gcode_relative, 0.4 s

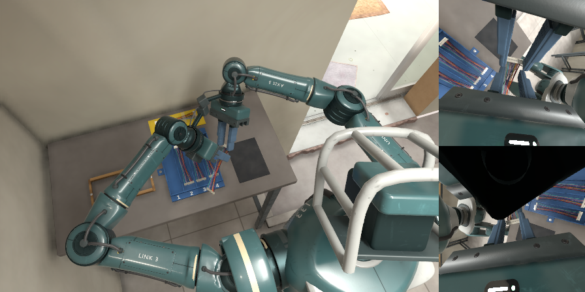R 395 143 1002, -54 27 -80, 81 44 -40, 29. L 374 162 981, -9 -58 -81, -81 -42 40, 28. Base. Camera -10 293 1812, 44 -14 -89, -30 -95 1

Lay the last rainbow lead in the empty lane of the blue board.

T1 G91 G1 X0.7 Y-0.5 Z0.1 A0.0 B0.0 C0.0 S0.0
T2 G91 G1 X-0.7 Y0.5 Z-0.2 A0.0 B0.0 C0.0 S0.0
